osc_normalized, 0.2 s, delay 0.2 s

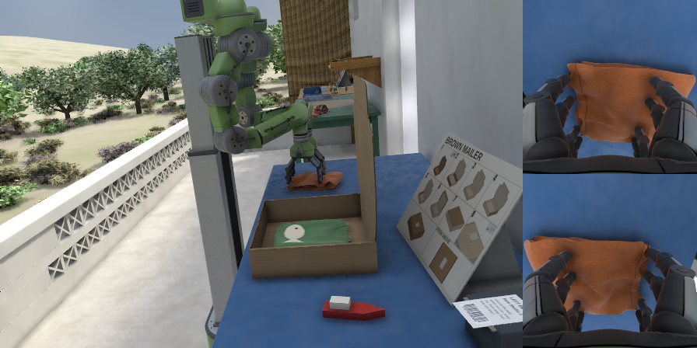R 251 -48 41, -1 0 -100, -100 9 1, 107, tips 18 -61 147, 18 61 147, -18 60 147, -18 -63 147. L 264 59 40, -1 0 -100, 100 -9 -1, 113, tips 18 65 147, 18 -64 147, -18 -64 147, -18 66 147. Base. Camera 337 -1742 544, -14 95 -26, 99 12 -12

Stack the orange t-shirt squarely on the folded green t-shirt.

[0.001, 0.001, 0.012, -0.001, -0.005, 0.000, -0.76, 0.000, 0.000, 0.000, 0.000, 0.000, 0.000, 0.000, 0.000, 0.000, 0.000, 0.000, 0.000, -0.002, 0.000, 0.010, -0.002, -0.005, 0.000, -0.87, 0.000, 0.000, 0.000, 0.000, 0.000, 0.000, 0.000, 0.000, 0.000, 0.000, 0.000, 0.000, 0.000, 0.000, 0.000]
